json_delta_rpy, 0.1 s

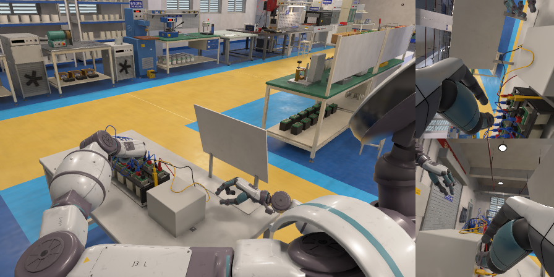R 735 -48 144, 49 68 -54, 65 13 75, 9, tips 21 37 153, 23 78 155, 9 54 93. L 914 278 326, 71 -10 -70, 0 99 -14, 8, tips 21 -38 154, 23 -78 155, 8 -54 93. Base. Camera -108 520 920, 78 -45 -44, -49 -87 3

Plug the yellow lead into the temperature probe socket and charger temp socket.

{"right": {"position": {"x": -8.5, "y": 4.5, "z": 19.7}}, "left": {"position": {"x": -4.9, "y": 1.8, "z": 3.9}}}
